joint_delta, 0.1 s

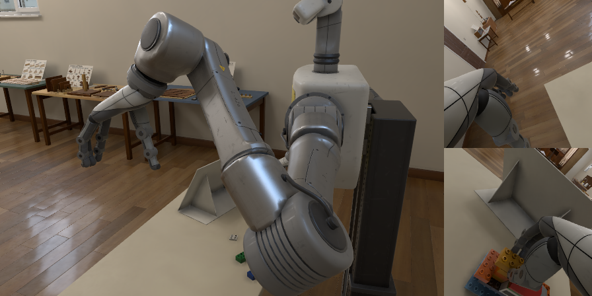R joints -48 62 -9 101 2 -8 59, 224 -605 131, 0 1 -100, 99 -15 0, 26, tips 15 29 134, 26 71 135, 6 71 135, -11 47 60. L joints -3 83 48 139 93 -99 44, 402 449 667, 0 0 -100, -100 0 0, 104, tips 9 10 133, 25 -112 135, 6 -113 135, -11 -113 131. Torso joints 904. Base. Camera 75 1019 917, 23 -91 -34, -97 -24 -2

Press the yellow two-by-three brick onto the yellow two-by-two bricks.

R500503500503502497502485t500527491i498486496m499486495r500499500 B500500500
